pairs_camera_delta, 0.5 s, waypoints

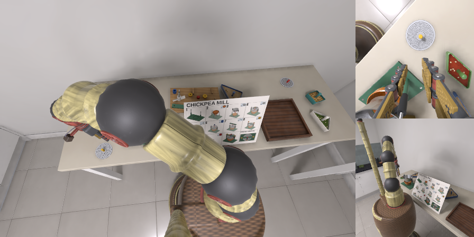R -376 90 776, 4 43 90, -82 -50 28, 31. Camera 871, 1 -46 -89

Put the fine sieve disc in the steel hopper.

position x=-47 y=+66 z=+49 rotation rx=-1.9 ry=-10.0 rz=-14.4
